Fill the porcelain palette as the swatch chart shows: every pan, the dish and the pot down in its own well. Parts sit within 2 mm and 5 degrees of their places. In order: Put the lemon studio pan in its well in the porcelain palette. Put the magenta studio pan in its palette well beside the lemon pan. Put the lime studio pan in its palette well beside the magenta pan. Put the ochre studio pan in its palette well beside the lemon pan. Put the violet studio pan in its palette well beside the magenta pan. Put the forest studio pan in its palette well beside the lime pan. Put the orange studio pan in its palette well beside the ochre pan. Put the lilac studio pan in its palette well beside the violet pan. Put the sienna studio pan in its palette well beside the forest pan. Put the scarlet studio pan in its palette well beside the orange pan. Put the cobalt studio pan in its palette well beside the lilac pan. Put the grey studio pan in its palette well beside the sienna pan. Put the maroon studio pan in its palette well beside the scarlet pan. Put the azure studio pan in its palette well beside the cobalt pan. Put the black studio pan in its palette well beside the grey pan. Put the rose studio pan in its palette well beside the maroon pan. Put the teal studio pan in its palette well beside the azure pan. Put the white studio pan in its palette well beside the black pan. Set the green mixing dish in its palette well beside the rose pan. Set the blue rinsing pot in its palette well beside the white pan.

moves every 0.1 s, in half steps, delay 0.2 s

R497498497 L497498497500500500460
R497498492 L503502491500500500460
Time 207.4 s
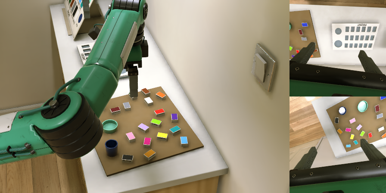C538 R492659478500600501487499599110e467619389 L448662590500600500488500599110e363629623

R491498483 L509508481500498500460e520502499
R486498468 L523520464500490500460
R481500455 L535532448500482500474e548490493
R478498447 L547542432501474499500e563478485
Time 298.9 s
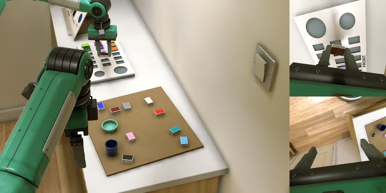C538 R465659416501600501487499599110e438629330 L457722611501600499400501504033e365652626

L443518562501470501500
L456524544501484501500
L477526522
L492522506
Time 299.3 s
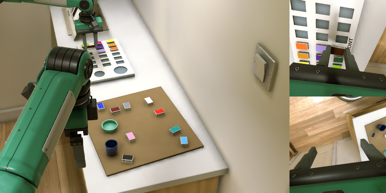C538 R465659416501600501487500599110e438629330 L442725628501600499404500473033e349657626

L499512499
hold
hold
L499498499
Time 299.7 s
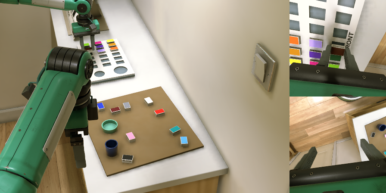C538 R466659416501600501487500599110e438629330 L439729631500600500404500471033e347657626

hold
L500504497
L500508494
L498510496500500497500
L499508499
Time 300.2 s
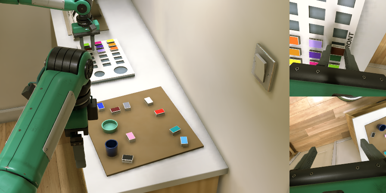C538 R466659416501600501487500599110e438629330 L439730631500600500404500471033e347657626

L499506499
L500504497
L499506499
L499508499
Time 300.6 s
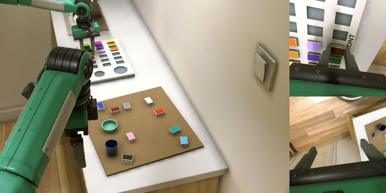C538 R465659416501600501487500599110e438629330 L439732631501600499404501471033e347657626

hold
hold
L499500499
hold
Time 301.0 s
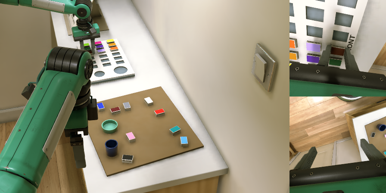C538 R466659416501600501487500599110e438629330 L439734631501600500404501471033e347657626

L499500499500500500510
L499500499500500500509
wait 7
L498496496
hold
hold
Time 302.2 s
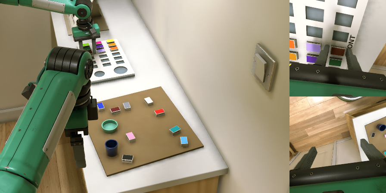C538 R466659416501600501487500599110e438629330 L439734631501600499404501471042e347657626

hold
L499482499
L501468496
L516456477
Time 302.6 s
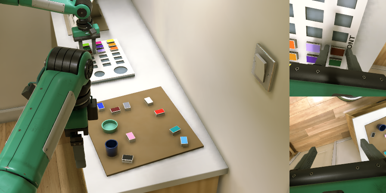C538 R466659416501600501487500599110e438629330 L439733630501600499404501471042e347657626

L532454453500498500500
L557464424
L570478404501498501503
L579488391500498500500e600470498
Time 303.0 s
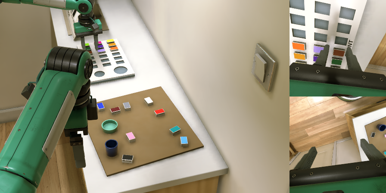C538 R465659416501600500487500599110e438629330 L446725622501600499405501470042e352656626

L581494389500496500500e604466493
L581496389e614470486
L581496389500496500500e615476479
L581496389e618474470
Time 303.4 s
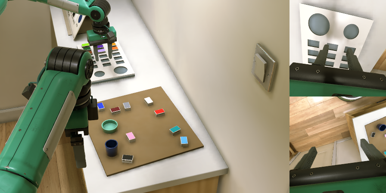C538 R466659416501600500487500599110e438629330 L463724599500600500405500468045e374650625

L582498391499498499500e616480463
L582498388499498499500e621482452
L582498388499496499500
L581496389
